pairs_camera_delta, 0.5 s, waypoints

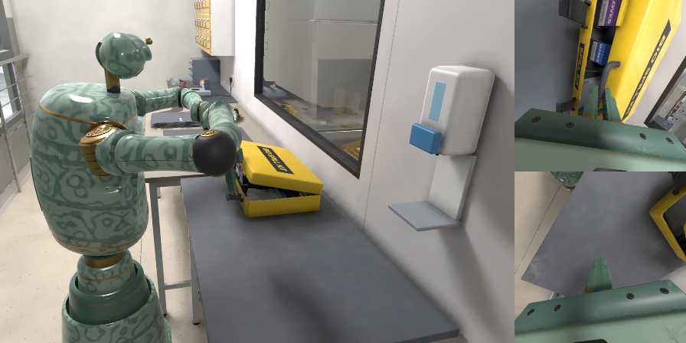R -73 45 1096, 15 93 33, 34 -36 87, 0. L -95 -61 1437, 50 73 46, 82 -57 0, 10. Base. Camera 663, 3 -92 -38

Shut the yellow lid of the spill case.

R: position x=+0 y=+1 z=-1 | L: position x=-14 y=+46 z=+12 rotation rx=-0.2 ry=+0.3 rz=+0.3 grip=-2 | base forward=+0 left=+0 turn_left=+0.0
